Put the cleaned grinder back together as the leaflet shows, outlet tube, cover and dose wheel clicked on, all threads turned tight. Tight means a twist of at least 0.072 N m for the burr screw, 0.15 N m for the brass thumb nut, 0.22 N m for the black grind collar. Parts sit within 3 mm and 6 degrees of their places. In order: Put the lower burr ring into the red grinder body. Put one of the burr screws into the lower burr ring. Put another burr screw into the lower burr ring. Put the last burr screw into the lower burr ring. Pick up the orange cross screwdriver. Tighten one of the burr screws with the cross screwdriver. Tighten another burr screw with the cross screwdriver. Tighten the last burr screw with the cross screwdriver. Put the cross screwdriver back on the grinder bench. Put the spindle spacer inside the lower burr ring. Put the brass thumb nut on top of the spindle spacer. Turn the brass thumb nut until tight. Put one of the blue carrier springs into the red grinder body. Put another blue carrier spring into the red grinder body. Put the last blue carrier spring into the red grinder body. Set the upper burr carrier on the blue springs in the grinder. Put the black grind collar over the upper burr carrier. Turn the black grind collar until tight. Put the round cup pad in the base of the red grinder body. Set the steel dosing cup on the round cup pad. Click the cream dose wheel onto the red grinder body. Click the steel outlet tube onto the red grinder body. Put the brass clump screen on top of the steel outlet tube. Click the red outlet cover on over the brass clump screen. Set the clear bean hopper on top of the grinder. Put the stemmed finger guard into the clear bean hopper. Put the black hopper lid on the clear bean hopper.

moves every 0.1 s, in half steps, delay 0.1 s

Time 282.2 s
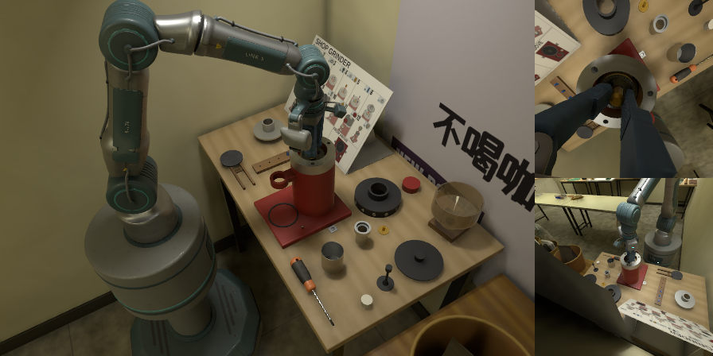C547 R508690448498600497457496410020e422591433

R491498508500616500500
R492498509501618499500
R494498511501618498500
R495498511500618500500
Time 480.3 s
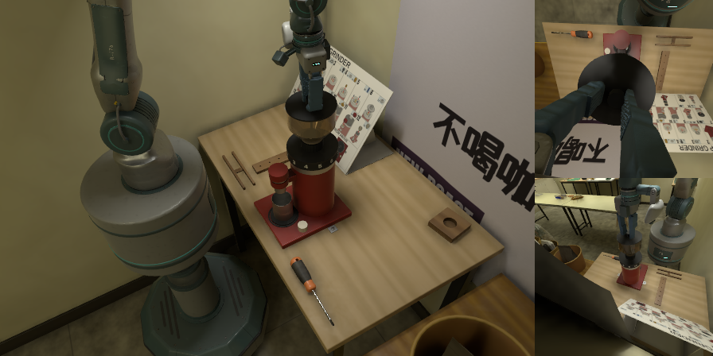C547 R508651452500600500478500598031e420553447

hold
R497492503
R494482507
R489460506
R475444501500500500510
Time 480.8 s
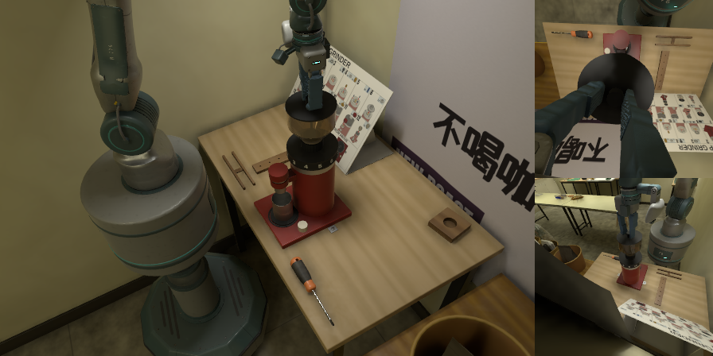C547 R508649453500600500478500598031e418553447

R441438497
R405446493500500500519
R387458493
R391470492
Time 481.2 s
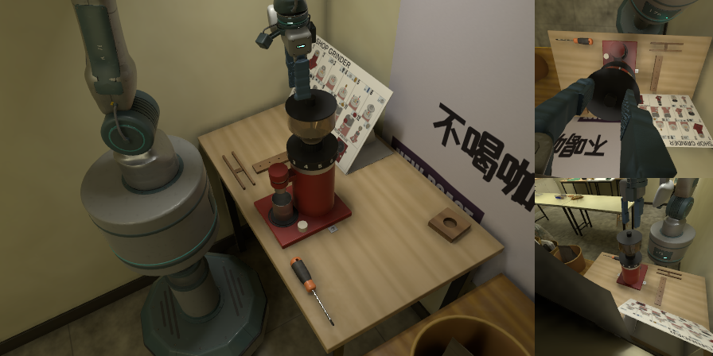C547 R498639452500600500478500598050e406551446

R415488495
R439500497
R464504498
R480502498
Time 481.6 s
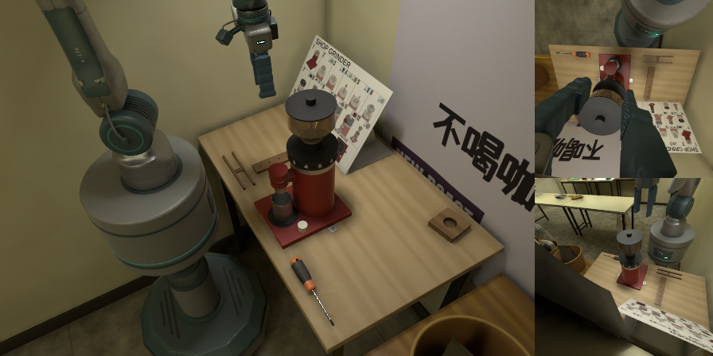C547 R481636451501600500478500598050e388551445

hold
R496498499
hold
hold
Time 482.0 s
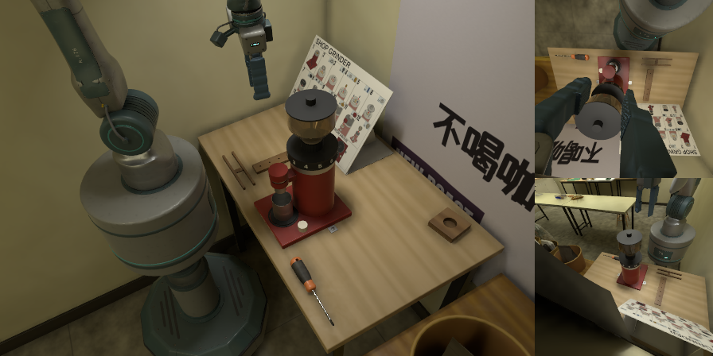C547 R478636451500600500478500598050e386552445

hold
hold
hold
hold
